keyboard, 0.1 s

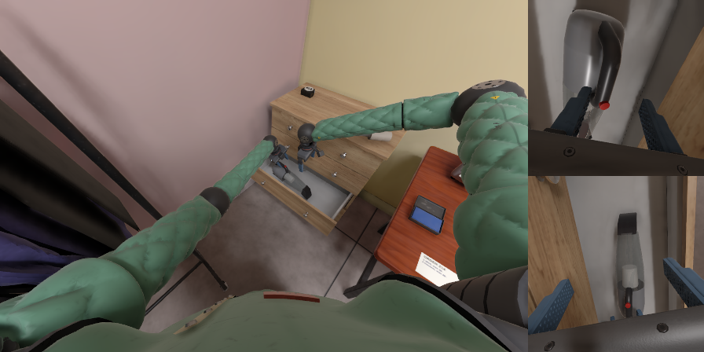R 232 694 664, 19 98 6, -61 17 -77, 108. L 124 828 797, 44 89 15, 64 -42 64, 58. Camera 1242, 0 77 63, 100 0 0

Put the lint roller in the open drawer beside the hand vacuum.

R> d3 r24 s2 k1 q1 l1 L> d3 r2 s2 k1
